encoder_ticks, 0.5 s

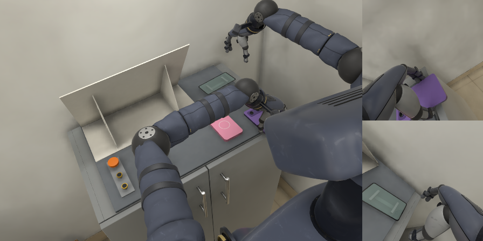R joints 92 29 -78 51 -103 64 -170, 758 -233 131, 1 0 -100, 97 23 1, 81, tips 15 -1 125, 24 94 126, 6 95 125, -10 40 66, -21 39 60. L joints 84 -1 -90 80 85 -52 -1, 471 -208 23, 0 -1 -100, -15 99 -1, 67, tips 15 -5 124, 24 -87 126, 6 -87 125, -10 -42 58, -22 -41 52. Torso joints 656. Base. Camera -39 222 739, 67 -16 -72, -35 -93 -12
3089,2375,1166,2631,872,2779,109,81,15,-1,125,24,94,126,6,95,125,-10,40,66,-21,39,60,3005,2041,1029,2955,3014,1457,2036,67,15,-5,124,24,-87,126,6,-87,125,-10,-42,58,-22,-41,52,656,0,0,2048

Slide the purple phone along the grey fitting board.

3089,2375,1166,2631,872,2778,109,81,15,-1,124,24,95,125,6,95,125,-10,40,66,-21,39,60,3008,2043,1023,2990,2993,1456,2074,76,15,0,124,24,-92,126,6,-92,125,-10,-41,58,-21,-40,53,656,0,0,2048
